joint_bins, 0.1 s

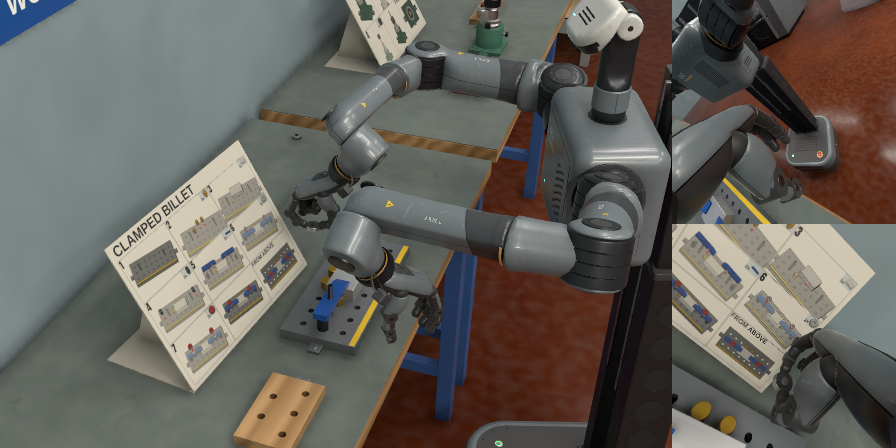R joints 85 42 -70 91 -124 90 -94, 592 -20 972, 0 -1 -100, 93 -36 0, 11, tips 17 27 108, 26 64 109, 6 44 65, -13 41 58. L joints 98 97 -93 107 139 -105 -119, 412 360 1034, 1 0 -100, 86 51 1, 50, tips 16 -13 124, 27 -80 125, 6 -80 124, -16 -80 121. Torso joints 617. Camera 482 1518 2025, 3 -83 -56, -100 -4 -1

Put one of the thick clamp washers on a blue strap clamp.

132 117 128 122 129 129 129 19 128 128 128 128 128 128 128 128 128 128 128 128 128 128 128 128 128 128 128 134 128 128 128 128 128 128 128 128 128 128 128 128 128
